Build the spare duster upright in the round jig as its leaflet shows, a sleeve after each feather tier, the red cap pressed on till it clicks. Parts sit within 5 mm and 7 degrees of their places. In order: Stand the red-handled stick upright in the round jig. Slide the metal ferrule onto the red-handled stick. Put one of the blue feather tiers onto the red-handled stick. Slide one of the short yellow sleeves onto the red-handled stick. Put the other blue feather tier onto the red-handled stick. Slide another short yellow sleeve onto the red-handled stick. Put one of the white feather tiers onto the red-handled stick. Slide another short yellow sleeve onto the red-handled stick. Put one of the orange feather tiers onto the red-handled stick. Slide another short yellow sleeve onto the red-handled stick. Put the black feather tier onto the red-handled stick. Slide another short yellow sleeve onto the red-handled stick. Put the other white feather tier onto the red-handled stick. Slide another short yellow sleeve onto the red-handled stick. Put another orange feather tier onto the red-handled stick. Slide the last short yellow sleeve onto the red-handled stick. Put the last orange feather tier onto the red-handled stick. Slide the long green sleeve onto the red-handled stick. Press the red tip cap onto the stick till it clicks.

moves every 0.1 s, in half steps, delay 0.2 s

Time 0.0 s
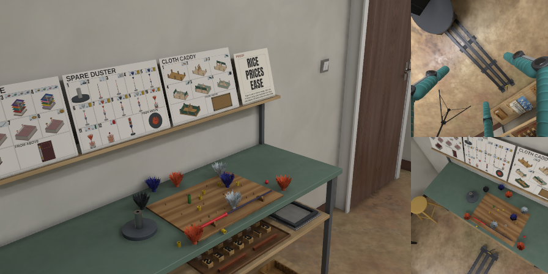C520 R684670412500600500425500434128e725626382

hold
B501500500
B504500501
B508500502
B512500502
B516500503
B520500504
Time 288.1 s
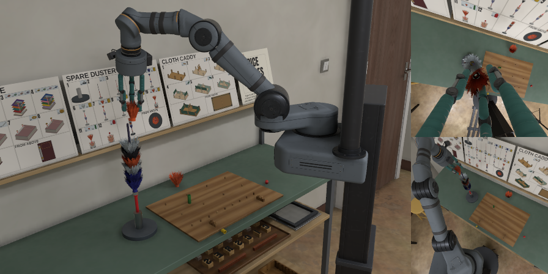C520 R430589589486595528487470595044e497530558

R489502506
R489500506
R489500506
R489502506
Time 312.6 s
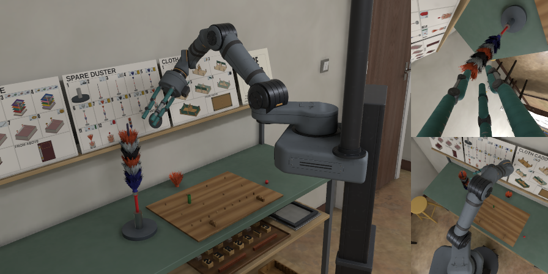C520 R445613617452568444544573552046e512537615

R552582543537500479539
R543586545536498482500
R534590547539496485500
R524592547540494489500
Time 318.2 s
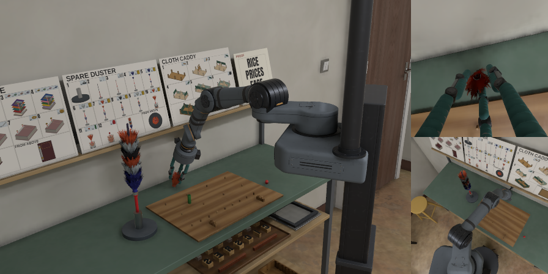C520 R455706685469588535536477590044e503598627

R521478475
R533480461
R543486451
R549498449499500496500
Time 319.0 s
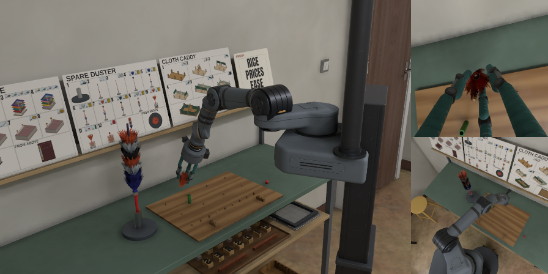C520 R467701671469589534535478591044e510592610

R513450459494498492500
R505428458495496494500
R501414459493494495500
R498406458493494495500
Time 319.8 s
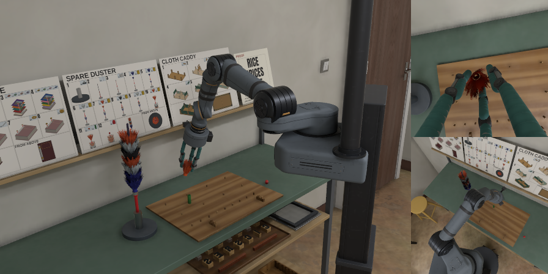C520 R471673653474592528528480594044e510555602

R496404460495494494500
R496404460496494495500
R493406459496496495500
R488408456496496495500
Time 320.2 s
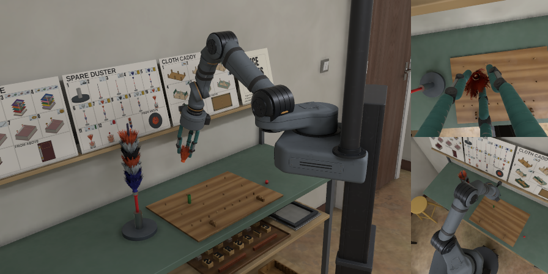C520 R470652645475594524524482595044e512537593

R484412454496496495500
R476416453
R468418449500498497500
R461422444
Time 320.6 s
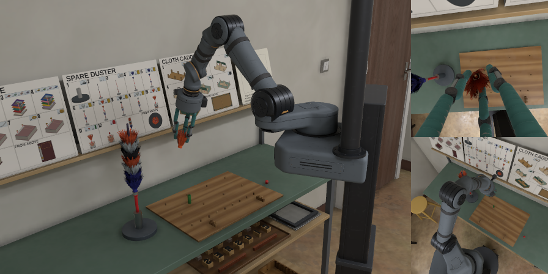C520 R468633635477595522521483596044e516526582

R455424443500500497500
R453426443500500497500
R453426443502500496500
R453430443
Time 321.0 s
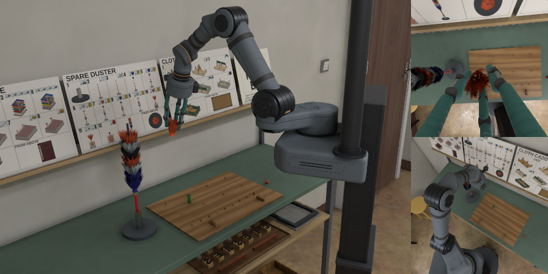C520 R459616623478595522520482596043e517521571

R453432443502498499500
R453442443503498498500
R450450443505498496500
R450462443505498493500
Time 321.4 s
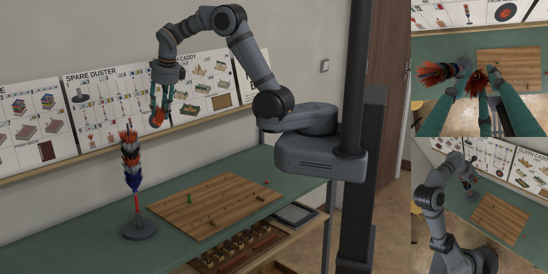C520 R450601610480595523519480596043e514520564

R448472444504496492500
R448482447505496493500
R450486450505496493500
R458490457505496493500
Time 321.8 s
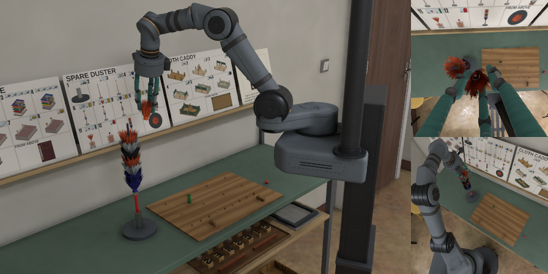C520 R439593598484595526516476596043e505525559

R467494465503496495500
R477496477502498496500
R486498488
R493500495
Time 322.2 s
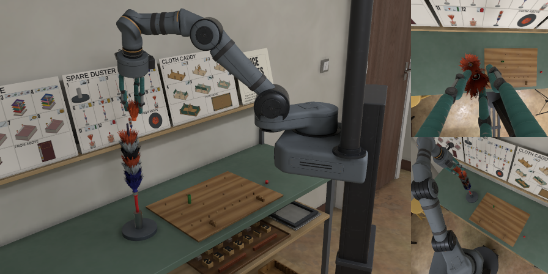C520 R431591589488595529512472595043e496531557

hold
hold
hold
R498500504502500499500
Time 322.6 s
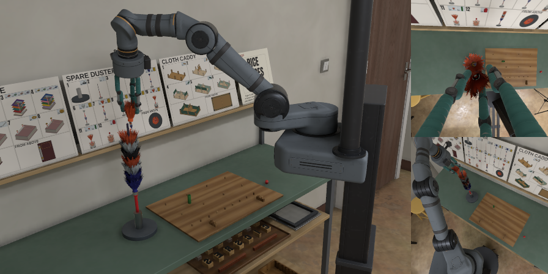C520 R430590588489595529512472595043e495532557

R493500508
R492502509502498499500
R492502509
R493500508503500500500
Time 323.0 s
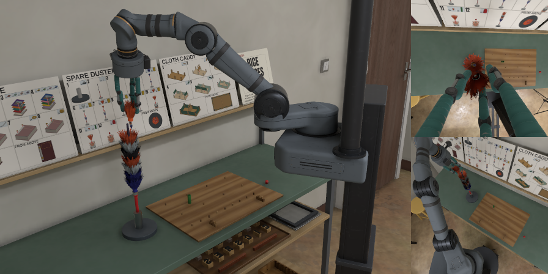C520 R429590589489595530512471595043e493533558

R493500508
R492502506502500499500
R492502509502500499500
R492502509
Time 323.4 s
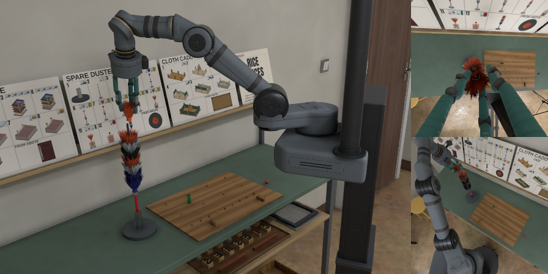C520 R427591590489594531512470595043e491535559

R492500509
R493500508502500499500
R493502508
R494506505
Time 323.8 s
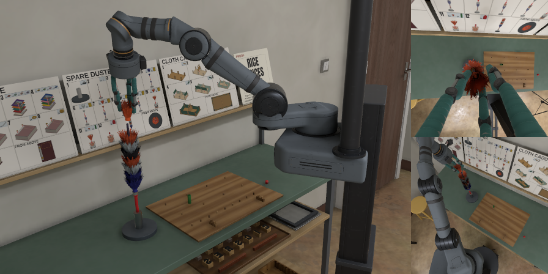C520 R426591592490594532511469594043e489538561

R498510501
R500510500
R500506500
R500508500
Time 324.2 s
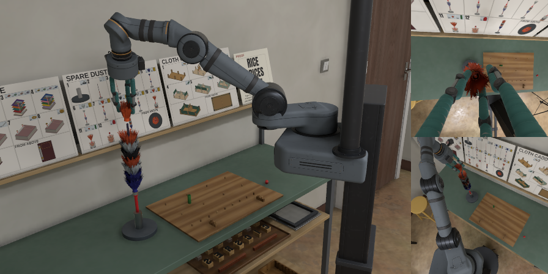C520 R425592593491594533511469594043e488539561

R500506500
R500504500
R500504500
R500504500
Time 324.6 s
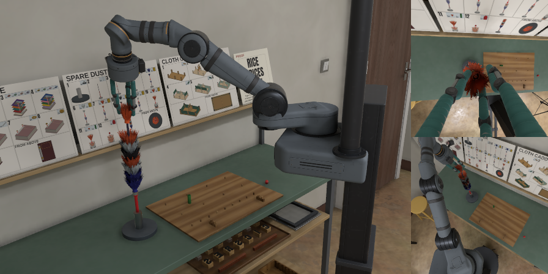C520 R425594593491594532511469594043e488538561

R500504500
R500506500
R500508500
R500508500
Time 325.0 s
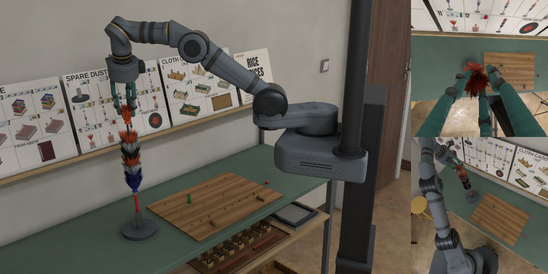C520 R425595593491594533511469594043e489538561

R500508500
R500508500
R500508500
hold
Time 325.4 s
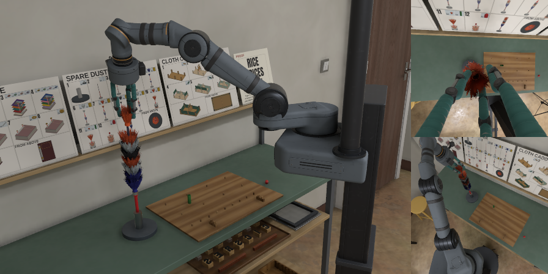C520 R425597593491594532511469594043e489538560

hold
hold
R500504500502500499500
R497512500500500497500
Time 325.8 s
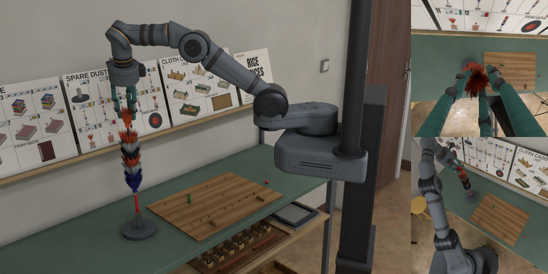C520 R425597593491594533511469594043e489538560

R496524498496500495500
R496532498492500496512
R496534498487500503500
R499532496481500508500
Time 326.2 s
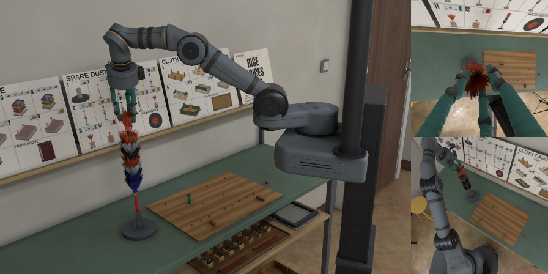C520 R424602593493595530510470595044e487541561

R501520494483500508500
R500510497488500504526
R499506498
hold
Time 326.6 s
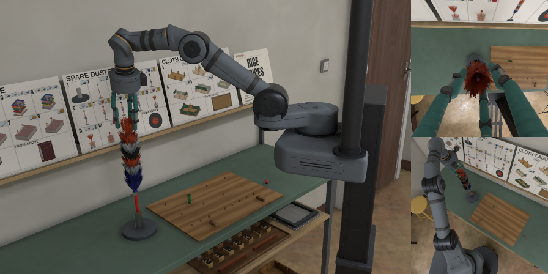C520 R424607592489597520511482598060e489539564

hold
hold
hold
hold
